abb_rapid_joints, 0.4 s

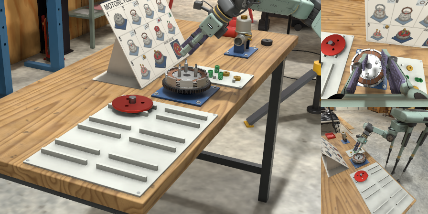R joints 43 97 -67 127 -104 81 56, 690 208 135, 56 32 -76, 51 -86 1, 36. Torso joints 617. Base. Camera -447 1326 626, 69 -61 -40, -66 -75 2
MoveAbsJ [42.7,96.8,-66.9,127.3,-104.2,81.5,56.2], vmax, fine, tool0;
g_MoveTo 35.9;
Set_torso [617.4];
Set_base [0.0,0.0,0.0];

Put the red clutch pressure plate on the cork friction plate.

MoveAbsJ [30.7,96.5,-69.0,118.6,-101.4,75.4,43.5], vmax, fine, tool0;
